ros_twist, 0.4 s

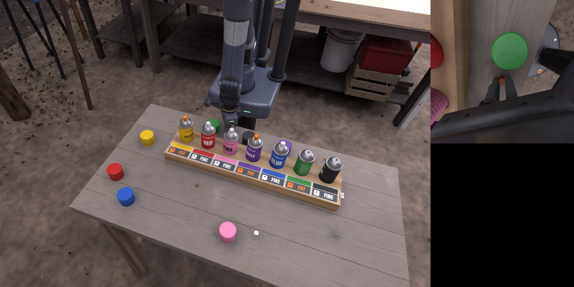R 273 38 17, 0 0 -100, -86 -50 0, 14. Base. Camera 1019 262 820, -62 -23 -75, -37 93 2

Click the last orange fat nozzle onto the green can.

twist: {linear: {x: -0.001, y: 0.002, z: 0.010}, angular: {x: 0.00, y: 0.00, z: 0.00}}
gripper: {position: 0.007}
cmd_vel: {linear: {x: 0.000, y: 0.000}, angular: {z: 0.000}}
